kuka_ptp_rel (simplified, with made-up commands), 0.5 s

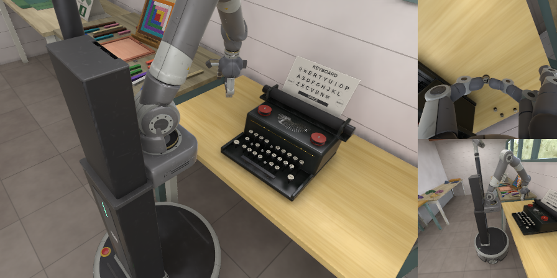R joints 20 20 40 120 -30 50 -35, 505 125 122, 5 4 -100, 63 78 6, 9, tips 0 -20 158, 30 111 167, 0 13 160, -30 113 167. Torso joints 683. Base. Camera -283 -576 784, 52 53 -67, 74 -67 5

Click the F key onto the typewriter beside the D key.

PTP_REL {A1 21.90, A2 -14.40, A3 3.42, A4 14.38, A5 15.13, A6 -3.52, A7 -43.43}
GRIP(0.0)
